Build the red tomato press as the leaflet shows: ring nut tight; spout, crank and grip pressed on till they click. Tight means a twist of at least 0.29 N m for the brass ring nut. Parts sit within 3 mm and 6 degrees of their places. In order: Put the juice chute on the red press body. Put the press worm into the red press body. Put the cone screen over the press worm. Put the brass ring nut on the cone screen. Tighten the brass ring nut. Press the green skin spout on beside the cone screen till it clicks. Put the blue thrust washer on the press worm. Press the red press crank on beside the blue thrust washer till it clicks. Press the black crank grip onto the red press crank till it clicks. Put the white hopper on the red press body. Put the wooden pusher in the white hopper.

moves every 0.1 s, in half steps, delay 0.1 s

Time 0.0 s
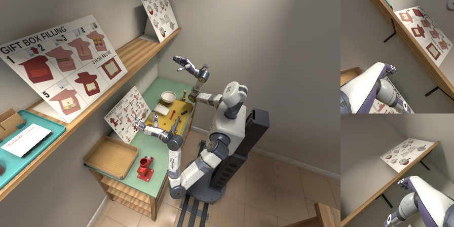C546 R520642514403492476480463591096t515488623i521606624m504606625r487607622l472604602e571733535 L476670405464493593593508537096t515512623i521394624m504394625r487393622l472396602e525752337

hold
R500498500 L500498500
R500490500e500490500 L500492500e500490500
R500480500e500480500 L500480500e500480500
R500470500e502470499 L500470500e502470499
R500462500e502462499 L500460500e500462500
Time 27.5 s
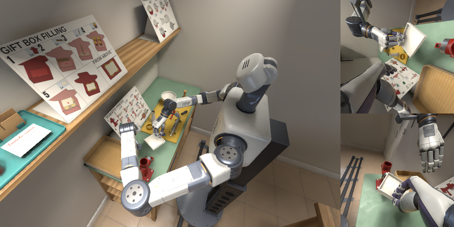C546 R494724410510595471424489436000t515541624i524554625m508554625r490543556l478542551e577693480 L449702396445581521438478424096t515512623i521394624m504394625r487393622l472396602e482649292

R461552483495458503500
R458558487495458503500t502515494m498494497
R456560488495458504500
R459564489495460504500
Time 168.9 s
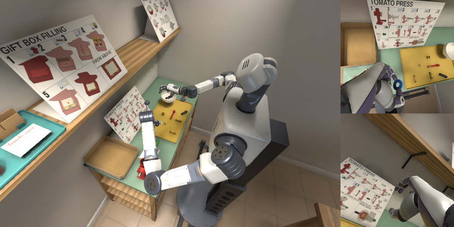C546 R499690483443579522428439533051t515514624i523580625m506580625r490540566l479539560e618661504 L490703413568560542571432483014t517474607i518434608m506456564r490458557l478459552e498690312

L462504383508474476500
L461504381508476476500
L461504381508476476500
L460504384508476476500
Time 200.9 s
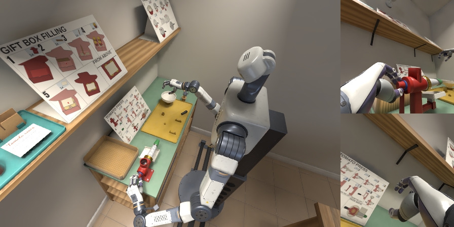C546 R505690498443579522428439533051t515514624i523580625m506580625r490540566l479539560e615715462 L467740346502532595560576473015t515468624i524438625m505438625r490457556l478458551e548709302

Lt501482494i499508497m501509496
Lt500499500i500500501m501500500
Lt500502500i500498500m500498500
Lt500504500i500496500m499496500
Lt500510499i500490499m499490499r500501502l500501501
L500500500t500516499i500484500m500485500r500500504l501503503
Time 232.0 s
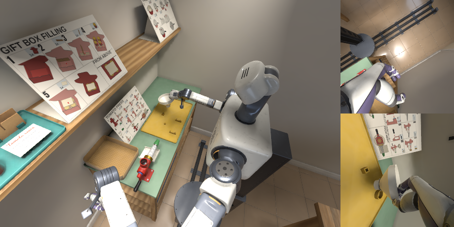C546 R520728515507577563401497514000t515541624i523552625m507555626r490541558l479540553e620698459 L429690300421560512444421525042t516482625i524425625m506425625r490460566l479461559e501640240

R474472386500474504500
R474472386499474503500
R472470387499474503500r500502499l500501499
R472472387497474504500
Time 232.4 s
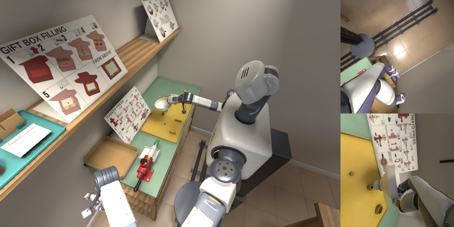C546 R515723493495578563400495497000t515541624i523552625m507555626r490542556l478541551e622699457 L429690300421560512444421526042t516482625i524425625m506425625r490460566l479461559e501640240

R474472386497474504500
R475472388497474504500
R475472388500474504500e480520481
R473472389500474504500e473522480
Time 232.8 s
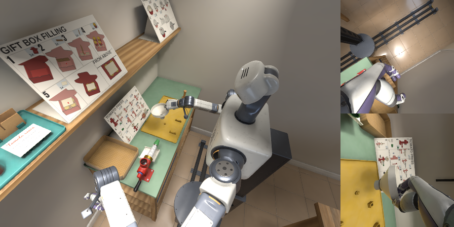C546 R509717471482578560402493480000t515541624i523552625m507555626r490543556l478542551e619702454 L429690300421560512444421526042t516482625i524425625m506425625r490460566l479461559e501640240

R473472389497476504500
R473470389497476504500
R474470386497474504500
R473470389499474503500
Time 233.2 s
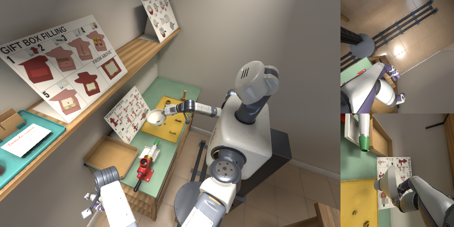C546 R503712449471578556407491464000t515541624i523552625m507555626r490543556l478542551e612706451 L429690300421560512444421526042t516482625i524425625m506425625r490460566l479461559e501640240

R474472390497474504500
R473472389497474504500t504516494i499494498m498487493
R475472388497474504500
R475470388499474503500
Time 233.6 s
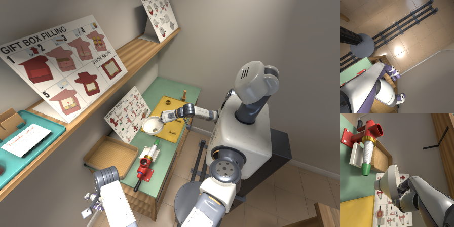C546 R498706428460577549415488449000t515541624i524553625m507555626r490543556l478542551e601710445 L429690300421560512444421526042t516482625i524425625m506425625r490460566l479461559e501640240

R473472389500474504500
R473472389498474505500
R473472389497474504500e435512449
R474470390497474504500
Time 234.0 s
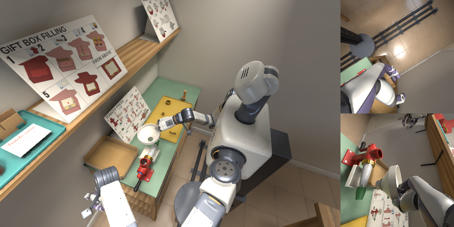C546 R492701406450576541425486435000t515540624i524553625m506554626r490543556l478542551e588713437 L429690300421560512444421526042t516482625i524425625m506425625r490460566l479461559e501640240

R473470389497474504500e423496468
R473472389497474504500e408480502
R476478399499476503500e403468525
R484494434499484503500e437472530
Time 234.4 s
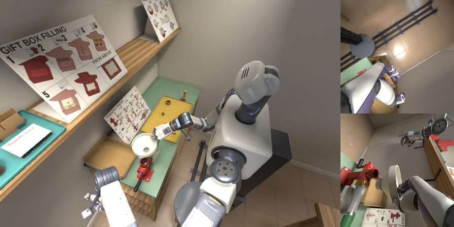C546 R487695384443576532437484424000t515540624i524553625m506554626r490543556l478542551e571710435 L429690300421560512444421525042t516482625i524425625m506425625r490460566l479461559e501640240

R494510474e477484527
R501512497e500494518
hold
hold
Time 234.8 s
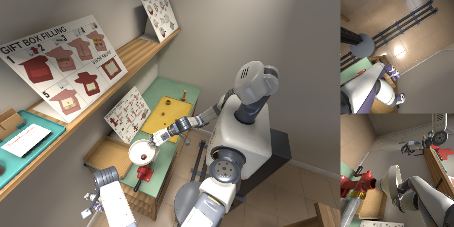C546 R485696378441575529441484421000t515540624i524553625m506554626r490543556l478542551e568708438 L429690300421560512444421526042t516482625i524425625m506425625r490460566l479461559e501640240

hold
R497502499
R500510500495500503500
R503518501492500506500
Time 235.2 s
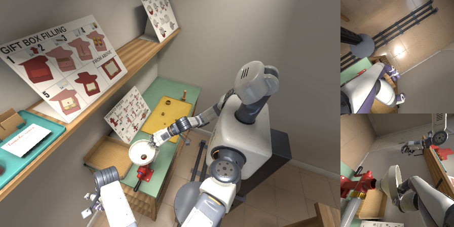C546 R485696378441575529441483421000t515540624i524553625m506554626r490543556l478542551e569708438 L429690300421560512444421525042t516482625i524425625m506425625r490460566l479461559e501640240

R505522502489500510500
R504520500490500511500
R502514499
hold
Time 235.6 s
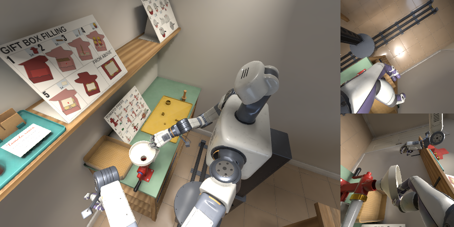C546 R486700378436573524442475422000t515540624i524553625m506554626r490543556l478542551e576710440 L429690300421560512444421526042t516482625i524425625m506425625r490460566l479461559e501640240

hold
R500500500
hold
R503502501
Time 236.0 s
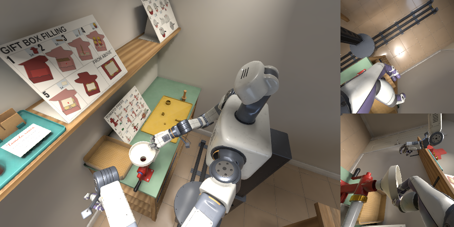C546 R485701378436573524442475422000t515540624i524553625m506554626r490543556l478542551e576710440 L429690300421560512444421525042t516482625i524425625m506425625r490460566l479461559e501640240

R504504503501500502500
R504508503
R504510503
R503512501
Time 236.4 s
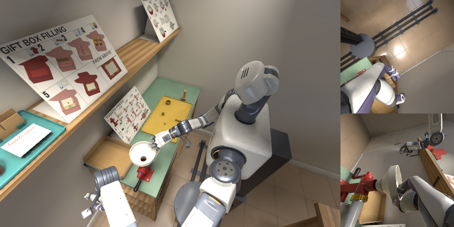C546 R486702378436573524442475422000t515540624i524553625m506554626r490543556l478542551e578710441 L429690300421560512444421526042t516482625i524425625m506425625r490460566l479461559e501640240

R500512500
R500510500
R500508500
R503508501
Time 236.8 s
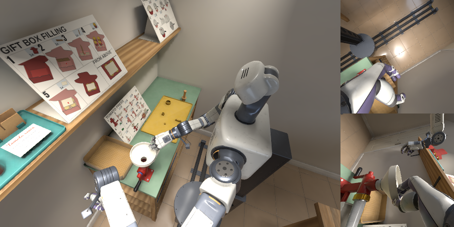C546 R486704379436573524442475422000t515540624i524553625m506554626r490543556l478542551e579711441 L429690300421560512444421526042t516482625i524425625m506425625r490460566l479461559e501640240

R503508501t504515494i498493497m499487492
R501510502
R500512500
R500514500
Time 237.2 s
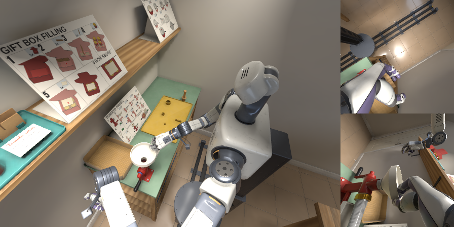C546 R486706379435572524443475422000t516540624i523553625m507554625r490543556l478542551e581711441 L429690300421560512444421526042t516482625i524425625m506425625r490460566l479461559e501640240

R500516500
R500514500
R500510500
R500508500
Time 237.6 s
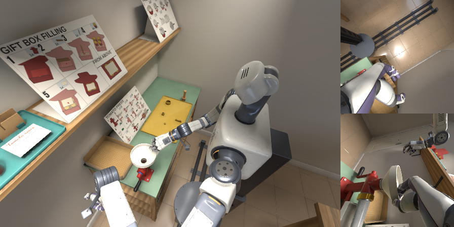C546 R486709379436573524442475422000t516540624i523553625m507554625r490543556l478542551e582711441 L429690300421560512444421526042t516482625i524425625m506425625r490460566l479461559e501640240

R499508498
R499506498
hold
hold
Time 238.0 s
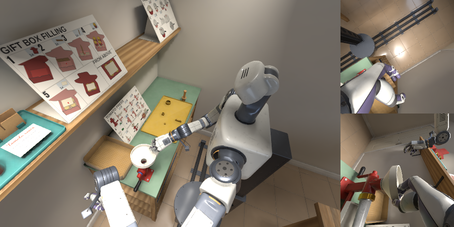C546 R486710379435572524443475422000t515540624i523552625m507553625r490543556l478542551e583711441 L429690300421560512444421526042t516482625i524425625m506425625r490460566l479461559e501640240

Rt502512496i499496498m498491495
Rt501504499i500499500m499497499
Rt500499500i500501500m500501500
Rt501497500i500503500m501503500
Rt501495500i500505500m501505500
Rt501483500i501517500m501518500r500498504l500498503
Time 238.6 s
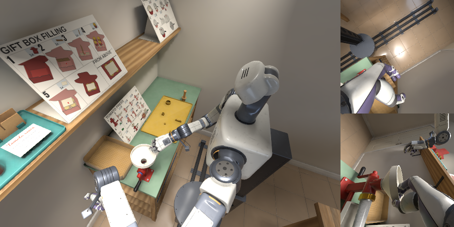C546 R486710378435573524443475422004t515537624i523555625m507557625r490543556l478542551e583711441 L429690300421560512444421526042t516482625i524425625m506425625r490460566l479461559e501640240

Rt500475500i500525500m500522500r500499503l500499503
Rt499480500m499520500r500498507l501498506
Rr500500504l501499503
Rr500499503
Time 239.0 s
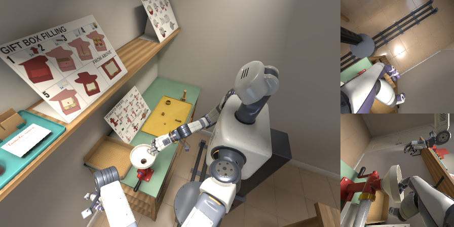C546 R486710378435572524443475422050t515514624i524580625m507579625r490541562l478540556e583711441 L429690300421560512444421526042t516482625i524425625m506425625r490460566l479461559e501640240

Rr500500502l500500502
Rr500500502
R500498500r500500502
R511484499r500500502l500500502
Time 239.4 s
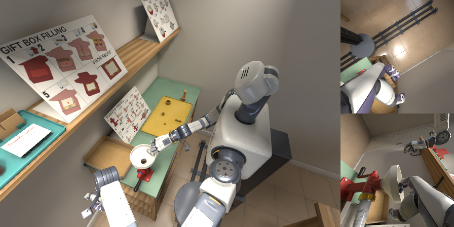C546 R486710378435572524442475422052t515513624i523580625m506581625r490541564l478540558e583711441 L429690300421560512444421526042t516482625i524425625m506425625r490460566l479461559e501640240

R521466499
R535448503501504497500r500499501
R540444514503508492500r500499501l501499501
R536456538508518485500
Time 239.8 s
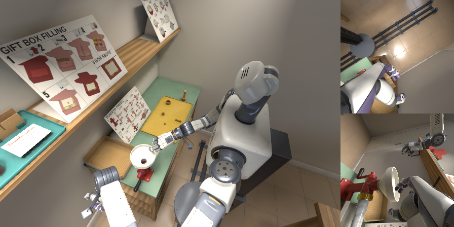C546 R492702379437574526440476423052t515513624i523580625m506581625r490540566l478539559e582711440 L429690300421560512444421526042t516482625i524425625m506425625r490460566l479461559e501640240

R530478561511526477500
R524492577514530473500
R522498583513532472500
R521498585513532472500
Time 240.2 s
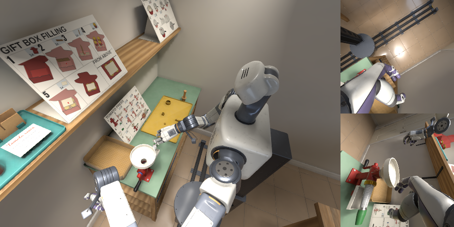C546 R498699393455579541425492434052t515513624i523580625m506581625r490540566l479539560e578711440 L429690300421560512444421526042t516482625i524425625m506425625r490460566l479461559e501640240

R523498589513534472500
R525500599513534472500
R528502609511532472500
R531500616508528476500
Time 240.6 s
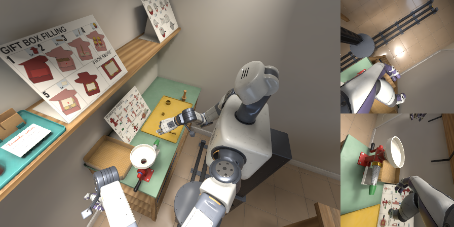C546 R504699412480582554413511451052t515513624i523580625m506581625r490540566l479539560e575709443 L429690300421560512444421525042t516482625i524425625m506425625r490460566l479461559e501640240

R534500621507524481500
R536500620503518488500
R536500620500514491500
R537498618498512492500
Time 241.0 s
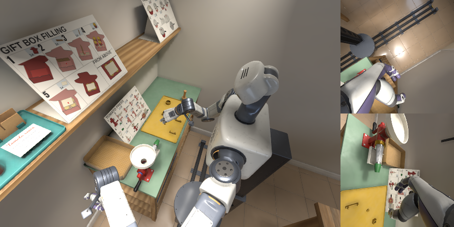C546 R511699435495582557409521463052t515513624i523580625m506581625r490540566l479539560e584705454 L429690300421560512444421526042t516482625i524425625m506425625r490460566l479461559e501640240

R537500618499512494500
R535500619499510494500
R536500620499510494500
R537498618497510495500
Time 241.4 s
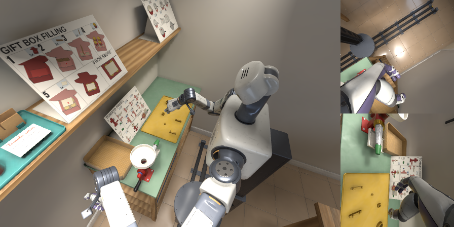C546 R518699457503583556408524469052t515513624i523580625m506581625r490540566l479539560e599699464 L429690300421560512444421525042t516482625i524425625m506425625r490460566l479461559e501640240

R538500620497510495500e568470525
R537500618499510494500
R535500619499510494500
R535500619500512496500
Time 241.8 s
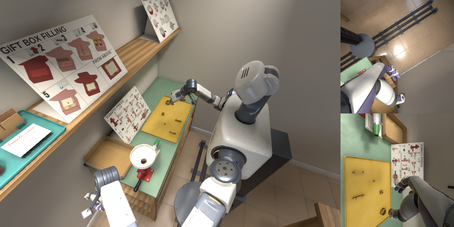C546 R526699480510583554407528475052t515513624i523580625m506581625r490540566l479539560e611693468 L429690300421560512444421525042t516482625i524425625m506425625r490460566l479461559e501640240

R535500619498512496500
R537500618499510494500e527478514
R537502618499510494500e518480514
R537508618498508496500e514484511
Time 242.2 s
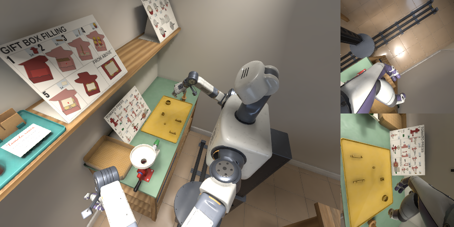C546 R533699503517584552407530481052t515513624i523580625m506581625r490540566l479539560e616688471 L429690300421560512444421526042t516482625i524425625m506425625r490460566l479461559e501640240

R537514618496508500500
R538522615495508504500
R538530615495506509500
R537542613493504512500
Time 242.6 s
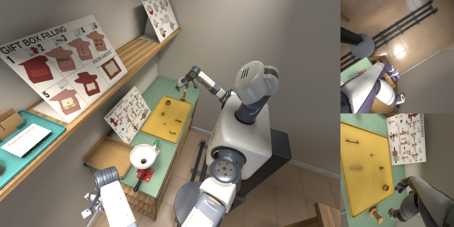C546 R540703525517586548405528485052t515513624i523580625m506581625r490540566l479539560e619686473 L429690300421560512444421525042t516482625i524425625m506425625r490460566l479461559e501640240

R537550609493502517500
R535558605492502520500
R535564601491500522500
R535568601490500525500
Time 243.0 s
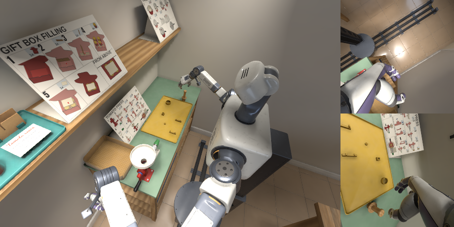C546 R547714546507590542402515485052t515513624i523580625m506581625r490540566l479539560e618686473 L429690300421560512444421525042t516482625i524425625m506425625r490460566l479461559e501640240

R533566595492500524500
R526554576494500520500
R517538554495500513500
R509520527
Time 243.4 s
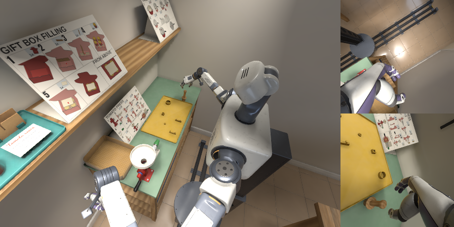C546 R552725561495593537401501484052t515513624i523580625m506581625r490540566l479539560e611684476 L429690300421560512444421526042t516482625i524425625m506425625r490460566l479461559e501640240

hold
hold
hold
hold
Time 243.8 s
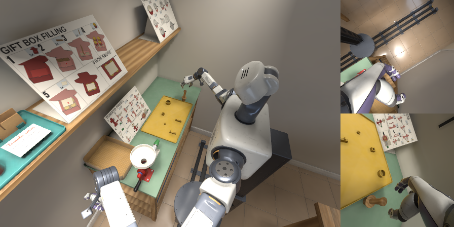C546 R552725562494593537401500484052t515513624i523580625m506581625r490540566l479539560e610684477 L429690300421560512444421525042t516482625i524425625m506425625r490460566l479461559e501640240

R501526506
R503552510501500502500
R501568511
R500562509
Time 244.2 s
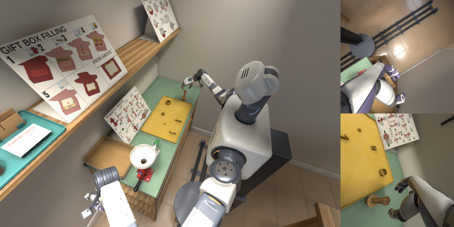C546 R553733563494593537401499484052t515513624i523580625m506581625r490540566l479539560e608685477 L429690300421560512444421526042t516482625i524425625m506425625r490460566l479461559e501640240

R500548509
R499538507
R498526505
R499518503
